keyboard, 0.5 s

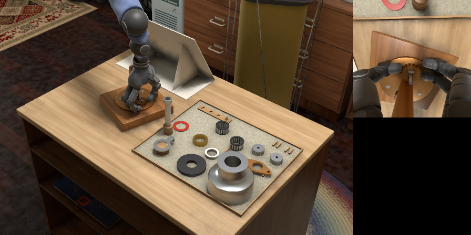R -126 1119 1490, -1 100 1, -70 0 -71, 45, tips 0 -35 159, 15 33 160, -15 33 161. Base. Camera 1175, 0 62 78, 100 0 0

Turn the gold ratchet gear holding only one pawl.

> d5 w4 x1
